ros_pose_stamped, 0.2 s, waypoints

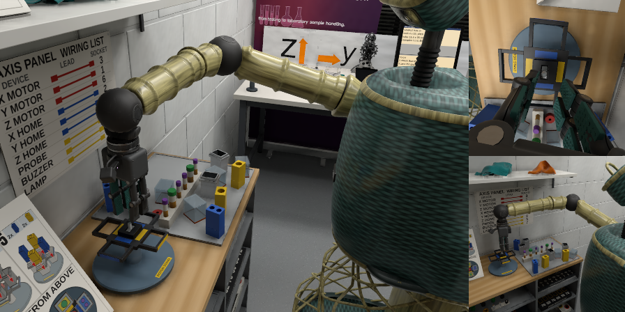R 648 316 156, 1 0 -100, 97 -25 1, 35. Camera 276 907 653, 20 -86 -48, -97 -24 3
pose: {position: {x: 0.6479, y: 0.3157, z: 0.1565}, orientation: {x: 0.792, y: 0.611, z: 0.004, w: 0.002}}
gripper: {position: 0.0348}

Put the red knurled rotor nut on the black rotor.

pose: {position: {x: 0.6532, y: 0.2889, z: 0.1512}, orientation: {x: 0.862, y: 0.506, z: 0.004, w: 0.003}}
gripper: {position: 0.0349}
